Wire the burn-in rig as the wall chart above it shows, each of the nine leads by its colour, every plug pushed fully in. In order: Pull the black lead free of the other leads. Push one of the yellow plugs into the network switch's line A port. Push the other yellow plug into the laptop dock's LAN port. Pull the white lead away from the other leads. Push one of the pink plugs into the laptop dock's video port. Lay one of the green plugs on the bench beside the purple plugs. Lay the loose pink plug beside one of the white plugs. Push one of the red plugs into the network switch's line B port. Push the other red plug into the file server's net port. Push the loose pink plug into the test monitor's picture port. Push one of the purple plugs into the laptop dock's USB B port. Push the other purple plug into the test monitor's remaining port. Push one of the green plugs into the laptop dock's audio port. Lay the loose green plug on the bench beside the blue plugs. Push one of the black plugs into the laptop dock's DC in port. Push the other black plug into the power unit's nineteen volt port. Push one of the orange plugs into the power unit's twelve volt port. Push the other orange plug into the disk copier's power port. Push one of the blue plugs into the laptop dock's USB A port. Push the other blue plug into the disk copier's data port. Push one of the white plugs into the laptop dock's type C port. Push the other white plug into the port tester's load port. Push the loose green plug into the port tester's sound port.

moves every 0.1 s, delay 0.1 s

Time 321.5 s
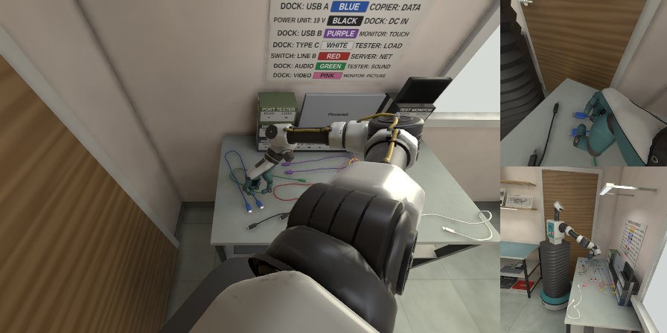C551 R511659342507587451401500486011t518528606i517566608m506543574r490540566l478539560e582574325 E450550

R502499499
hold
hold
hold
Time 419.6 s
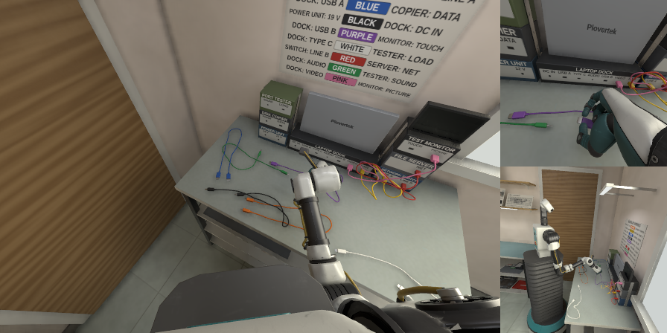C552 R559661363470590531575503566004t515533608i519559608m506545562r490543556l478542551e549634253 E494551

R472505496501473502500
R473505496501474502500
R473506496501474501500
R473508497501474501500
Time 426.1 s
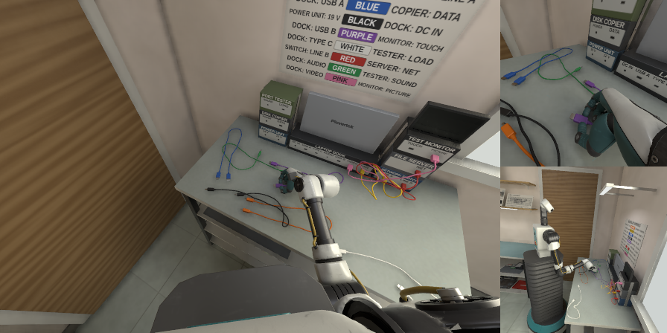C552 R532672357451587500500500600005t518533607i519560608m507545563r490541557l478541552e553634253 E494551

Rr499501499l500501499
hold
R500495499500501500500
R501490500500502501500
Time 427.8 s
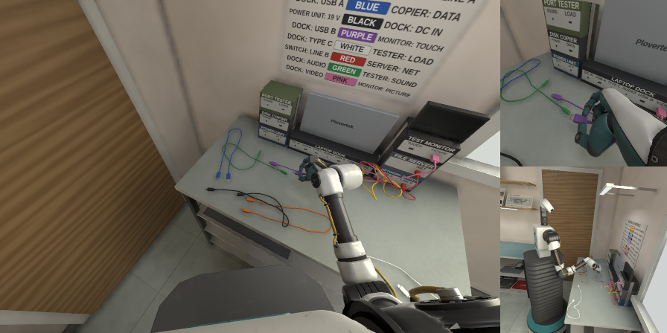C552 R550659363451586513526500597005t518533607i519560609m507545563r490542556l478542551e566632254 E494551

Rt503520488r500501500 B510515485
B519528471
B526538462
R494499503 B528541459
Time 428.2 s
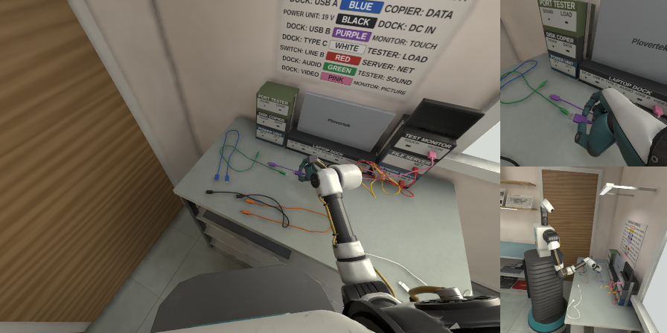C551 R548659363451586513525500597005t518533607i519560609m507545563r490543556l478542551e562632255 E494551

B526537463
B519527472
B509513486
hold
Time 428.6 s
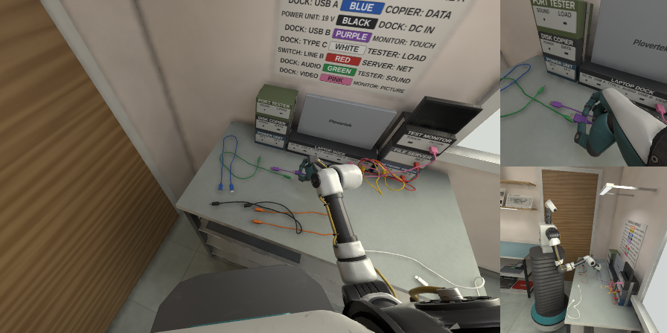C552 R552659363452587513526500597005t519533607i519560609m507545563r490543556l478542551e569632253 E494551

hold
hold
hold
hold
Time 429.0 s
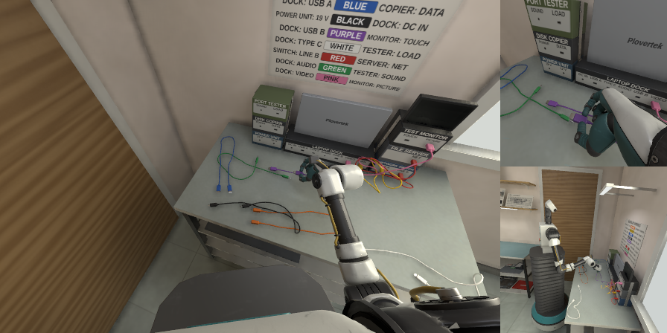C552 R550659363451586513525500597005t519533607i519560609m507545563r490543556l478542551e565632254 E494551

hold
hold
hold
hold
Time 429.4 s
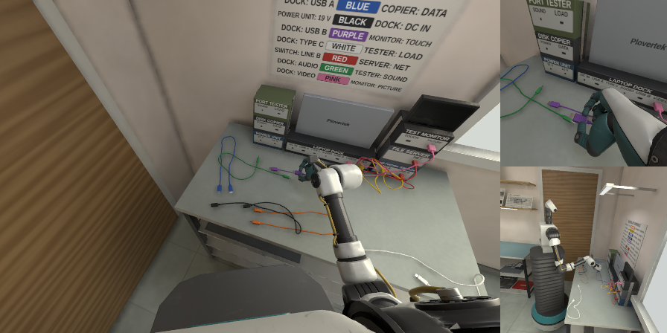C552 R550659363451586513525500597005t519533607i519560609m507545563r490543556l478542551e566632253 E494551

hold
hold
R502498500500504500500
R506497500500508499500
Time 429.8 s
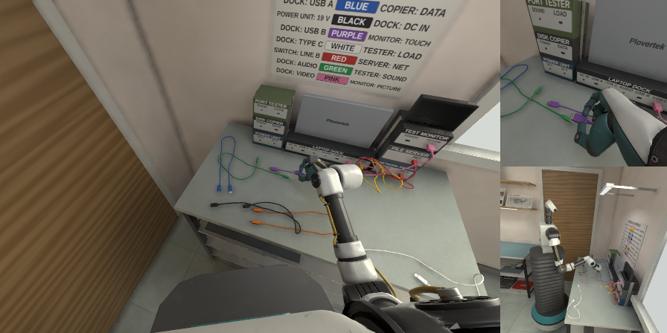C552 R550659363451586513525500597005t519533607i519560609m507545563r490543556l478542551e566632254 E494551

R511496499499513499500
R514495499499517499500
R518495500499521499500
R520495500499524499500
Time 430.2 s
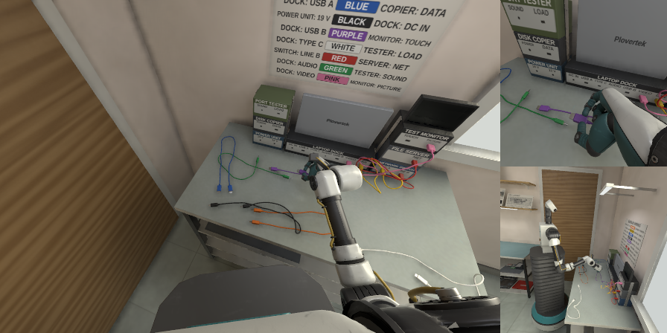C552 R555658363455587520542501591005t519533607i519560609m507545563r490543556l478542551e564632252 E494551

R521495500499525498500
R521496500499525498500
R521496501499526498500
R521496501499526498500
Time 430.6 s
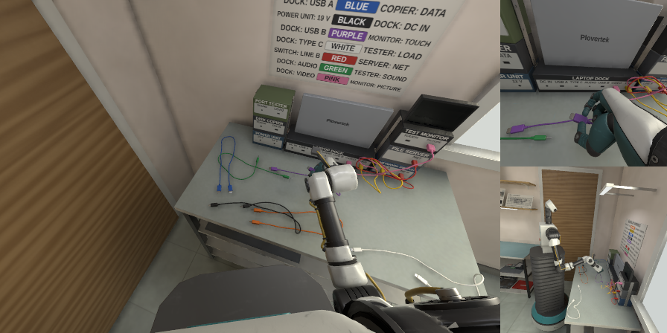C552 R565656364466588533571501570005t519533607i519560608m507545563r490543556l478542551e560633252 E494551

R521496502499526498500
R521497502500526498500
R521498503500525498500
R521500505500525498500
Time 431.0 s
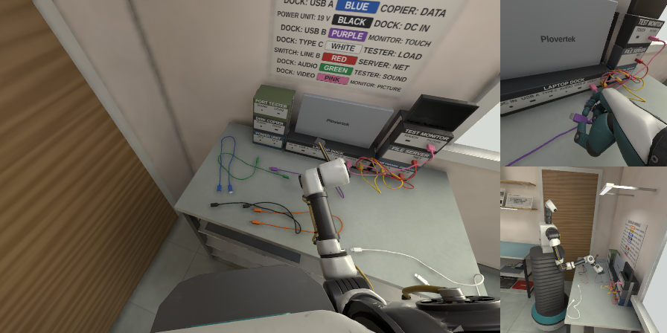C552 R575655365482589543592500539005t519533607i519560608m507545563r490543556l478542551e555633257 E494551

R521502508500526497500
R521505510501526497500
R521509515501525498500
R521514520501523499500
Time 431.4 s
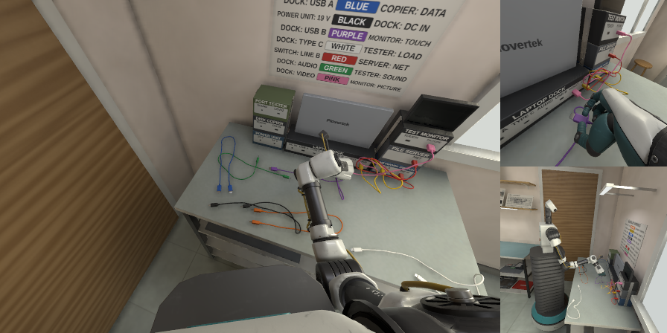C552 R585657368502589546600496503005t519533607i519560608m507545563r490543556l478542551e552630266 E494551

R517517521501520499500
R513519520501516499500
R508516515500512500500
R505510509500507500500
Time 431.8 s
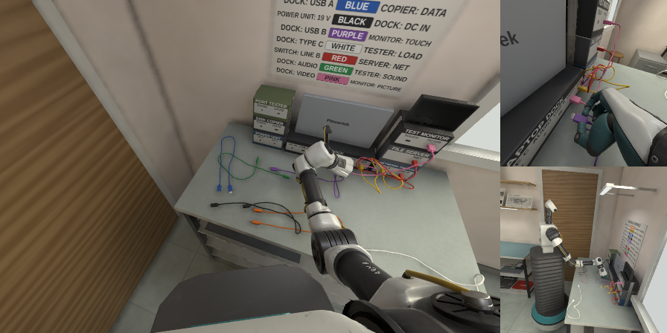C552 R593664377517588545596495473005t519533607i519560608m507545563r490543556l478542551e551622282 E494551

R501504503501503500500
R500500499501501500500
hold
hold
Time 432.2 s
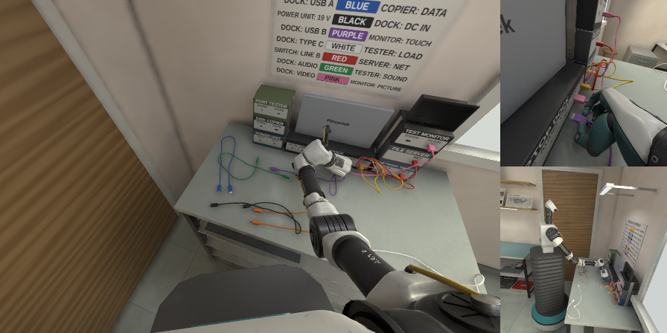C552 R595668380519588544594496467005t519533607i519560608m507545563r490543556l478542551e550619288 E494551

hold
R499498503499500500500t503520488i504480485
R499497506
R499497506499500500500
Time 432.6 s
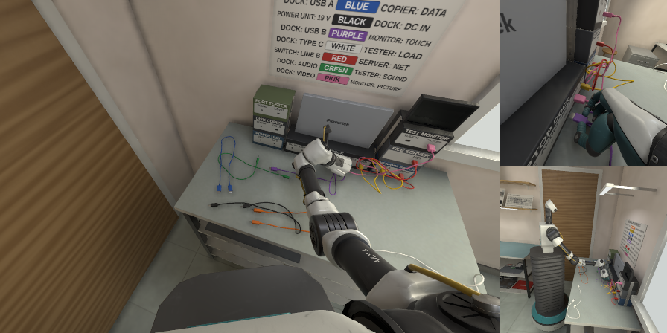C552 R595668381519588543594496467005t519532607i518560608m507545563r490543556l478542551e550618289 E494551

R500498504
R501498503
R501497503
R501497503
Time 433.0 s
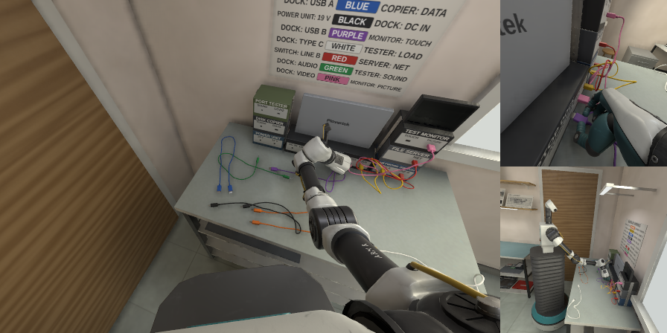C552 R595668382519589542594495467005t520532607i518559608m507545563r490543556l478542551e550615292 E494551

hold
hold
R499498499
R498498495500500500500
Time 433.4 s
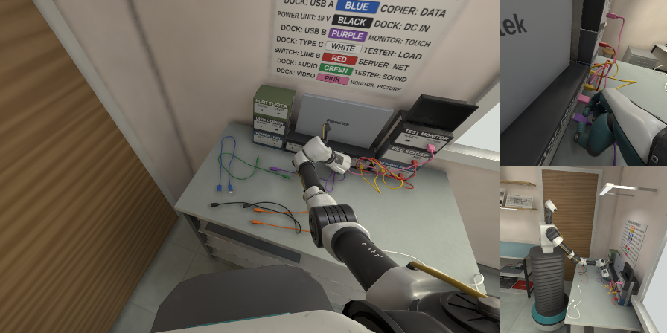C552 R595668383519589542594495467005t520532607i518560608m507545563r490543556l478542551e550615293 E494551

R497499493499500500500
R497498493
R498497495
hold
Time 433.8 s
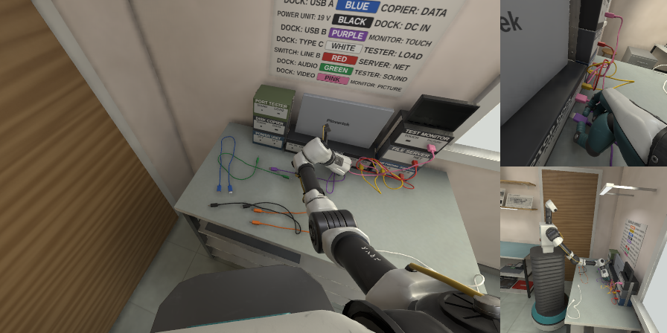C552 R595668380519589542594495467005t520532607i518559608m507545563r490543556l478542551e550617290 E494551

hold
hold
R500498501502497500500
R500497503503494499500t501520488i505480486
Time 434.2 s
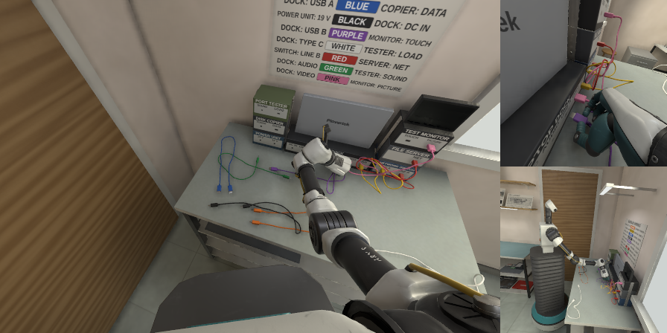C552 R595668380519589542594495467005t520532607i518559608m507545563r490543556l478542551e550617290 E494551

R500497503502495499500
R501497503
R501498503
R501498504
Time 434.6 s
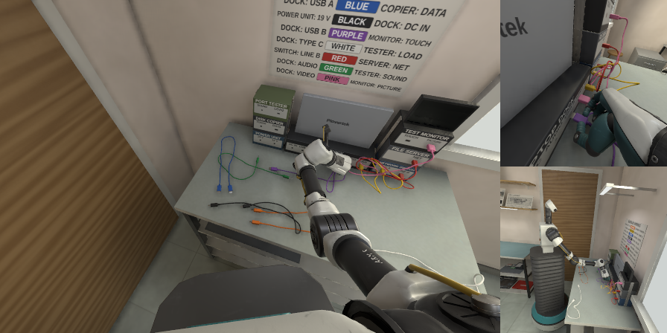C552 R595667382517588545596495472005t520532607i518559608m507545563r490543556l478542551e551618288 E494551

hold
R500498501501500500500
hold
hold
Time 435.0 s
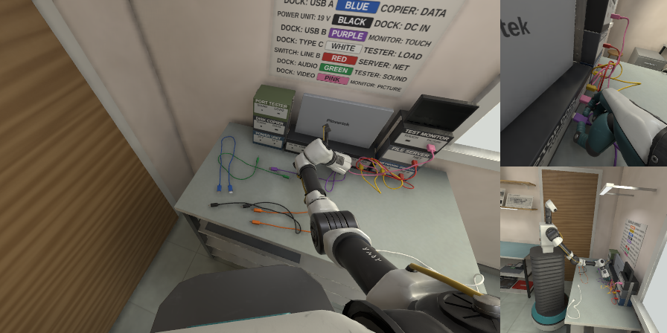C552 R595668383517587545596495472005t520532607i518559608m507545563r490543556l478542551e551617290 E494551

hold
R501497503t500520488
R503496505
R503495508
R503495510
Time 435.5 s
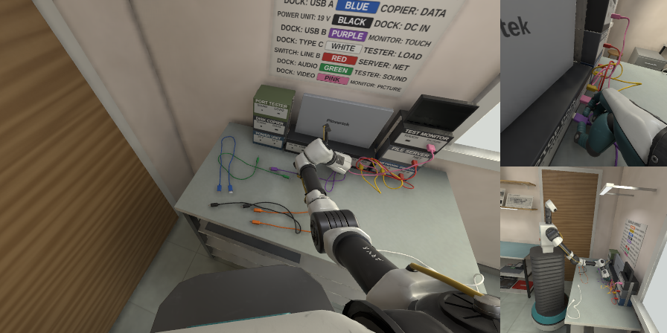C552 R596668384517588545596495472005t519532607i518560608m507545563r490543556l478542551e551617291 E494551

R503495512
R504496513
hold
R501496508
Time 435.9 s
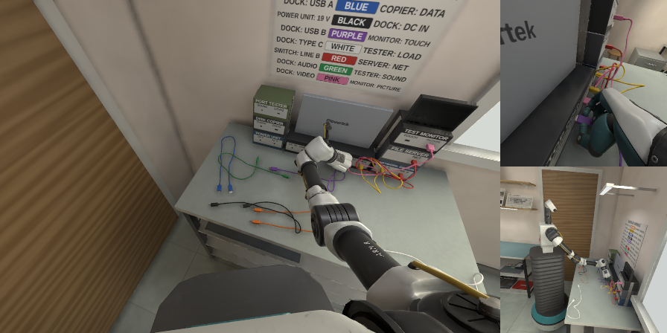C552 R597667386517588545596495472005t514533607i518560609m507545563r490543556l478542551e551614294 E494551

hold
hold
hold
hold
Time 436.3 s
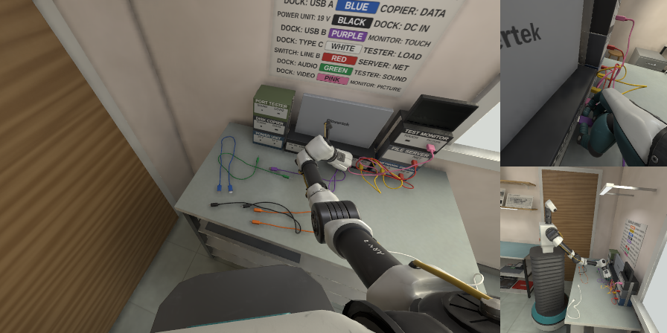C552 R597667387517588545596495472005t514533607i518560609m507545563r490543556l478542551e551613295 E494551

hold
hold
hold
hold
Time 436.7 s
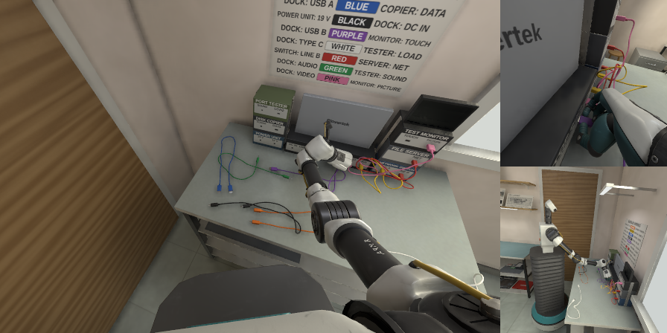C552 R597667387517588545596495472005t515533606i518560608m507545563r490543556l478542551e551613295 E494551

hold
Rt506519490i505480486
R499498499t503509496i502489494
R499498497500500500500t500499500i500499500
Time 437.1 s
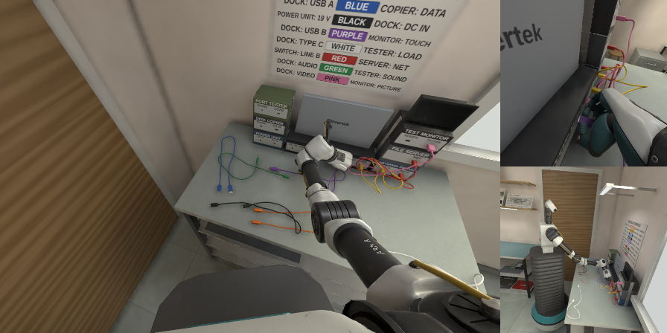C552 R597667387517587545596495472005t516533607i518560608m507545563r490543556l478542551e551613295 E494551

R499499496t499498500i499503500
R499499496t499496500i500504500
R496501491
R494502487i500502500
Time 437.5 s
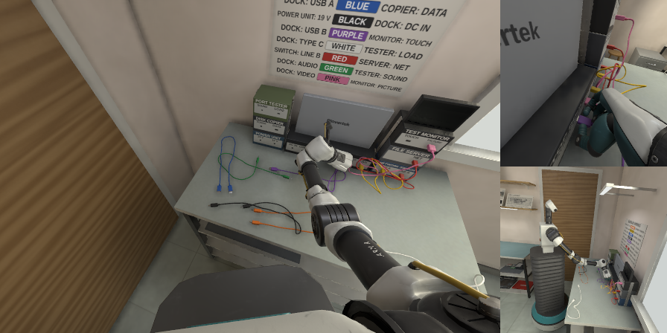C552 R597667386517588545596495472009t515529607i518562608m507545563r490543556l478542551e551614293 E494551

R493503486t500501499
R495502488
R497501493i499502500m500500501
Rt501501500m500499505r500500503l500499501
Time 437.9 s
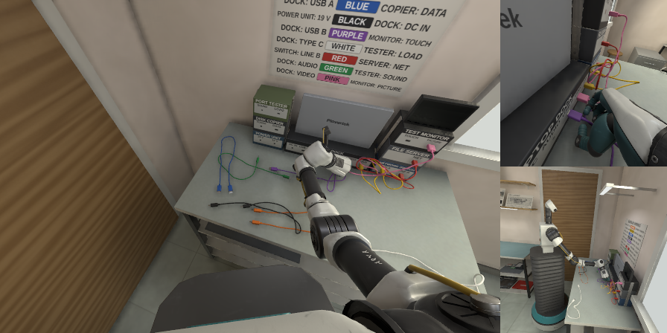C552 R595669381517588545596495472010t515529606i518564608m507545563r490543556l478542551e551619288 E494551

Rm500500506r500499504l501498505
Rt502505500i501494499m500499510r500497510l501497509
Ri501494500
Ri501495500r500499505
